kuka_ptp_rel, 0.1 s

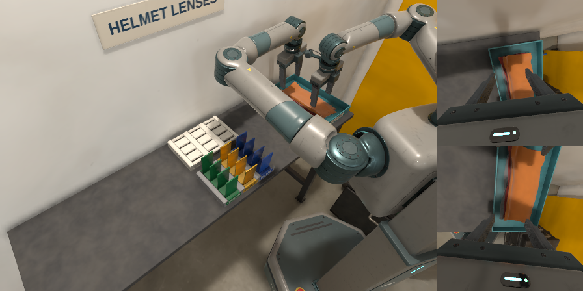R joints 107 9 -95 110 -79 96 -104, 488 5 119, 10 -22 -97, 39 -89 24, 85. L joints 100 30 -92 97 -81 78 -89, 644 75 118, 10 -21 -97, 39 -89 24, 86. Torso joints 591. Base. Camera -250 661 829, 63 -18 -76, -26 -97 1

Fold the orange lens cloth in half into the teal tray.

R: PTP_REL {A1 0.10, A2 1.15, A3 1.33, A4 -0.14, A5 1.07, A6 -0.39, A7 -0.91}
R: GRIP(96.4)
L: PTP_REL {A1 1.17, A2 -1.27, A3 -0.23, A4 -1.58, A5 1.08, A6 2.30, A7 -0.35}
L: GRIP(96.6)
